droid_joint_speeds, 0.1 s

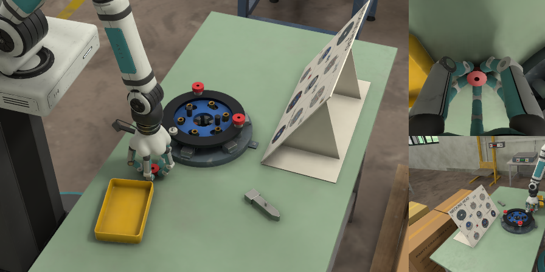R joints 8 31 134 1 15 -36, 412 -47 815, 0 0 -100, 89 46 0, 29, tips 0 -23 146, 22 -7 145, 13 18 145, -13 18 145, -21 -7 146. Torso joints 698. Base. Camera 963 -1196 2108, -24 69 -68, 95 31 -2

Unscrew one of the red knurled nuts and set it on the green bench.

[0.00, 0.00, 0.00, 0.00, 0.00, 0.00, 0.91, 0.000, -0.012, 0.001, 0.012, -0.001, 0.008, 0.011, 0.013, 0.012, -0.012, 0.014, 0.011, -0.022, -0.008, 0.010, 0.000, 0.000, 0.000, 0.00]
